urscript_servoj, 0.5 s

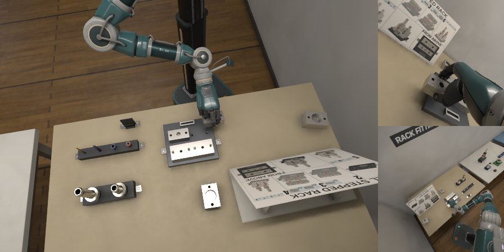R joints -12 58 -38 121 -27 -70 99, 393 -294 89, 30 -15 -94, 83 -45 33, 36, tips 14 20 124, 23 71 125, 6 71 125, -10 42 56, -22 42 51. Torso joints 893. Base. Camera 630 -553 869, -32 20 -93, 63 78 -5
servoj([-0.2079, 1.0100, -0.6663, 2.1153, -0.4675, -1.2161, 1.7250])
rq_move(160)
set_thumb([0.014, 0.020, 0.124])
set_index([0.023, 0.071, 0.125])
set_middle([0.006, 0.071, 0.125])
set_ring([-0.010, 0.042, 0.056])
set_little([-0.022, 0.042, 0.051])
set_torso([0.893])
set_base([0.000, 0.000, 0.0000])

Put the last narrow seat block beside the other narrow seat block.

servoj([-0.2688, 1.1157, -0.6093, 2.0276, -0.4560, -1.0956, 1.8437])
rq_move(199)
set_thumb([0.018, 0.054, 0.113])
set_index([0.022, 0.054, 0.121])
set_middle([0.006, 0.056, 0.119])
set_ring([-0.010, 0.043, 0.056])
set_little([-0.021, 0.042, 0.051])
set_torso([0.894])
set_base([0.000, 0.000, 0.0001])
